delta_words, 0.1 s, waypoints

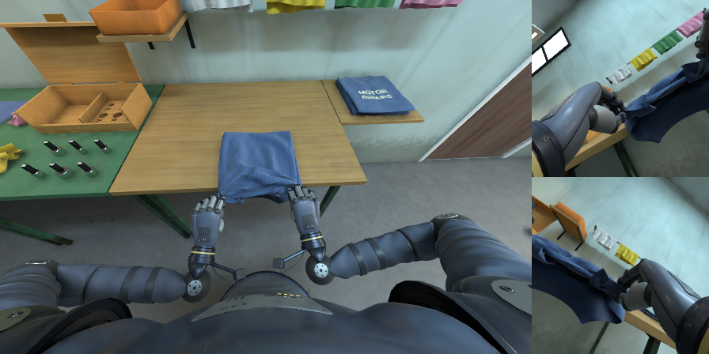R 78 488 285, -19 42 89, -8 -91 41, 0, tips 16 43 122, 20 58 126, 4 58 125, -12 52 122, -27 54 110. L -133 487 254, 9 41 91, -4 91 -41, 0, tips 15 -45 121, 21 -58 125, 4 -56 124, -12 -53 122, -28 -55 109. Base. Head -3 54. Camera 1317, 0 81 58, 100 0 0

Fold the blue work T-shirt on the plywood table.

R down 4 tipaway 1 close 1t501513495i500488496m500496498r500500500l500500500 L left 1 down 5 away 1 tipnear 1t502491496i499510496m500502498r500500500l500499500 B501500500 E500500
